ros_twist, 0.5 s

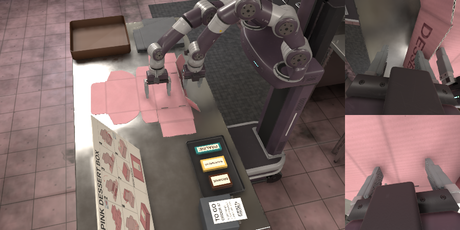R 605 20 18, 3 16 -99, -100 3 -2, 94. L 444 40 63, 1 -14 -99, 100 -6 1, 59. Base. Camera 791 1061 1086, -16 -63 -76, -97 23 1

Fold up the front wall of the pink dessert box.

right_twist: {linear: {x: -0.054, y: -0.096, z: 0.127}, angular: {x: -0.02, y: 0.00, z: -0.04}}
right_gripper: {position: 0.084}
left_twist: {linear: {x: -0.027, y: 0.139, z: 0.080}, angular: {x: 0.19, y: 0.01, z: 0.35}}
left_gripper: {position: 0.053}
cmd_vel: {linear: {x: 0.000, y: 0.000}, angular: {z: 0.000}}
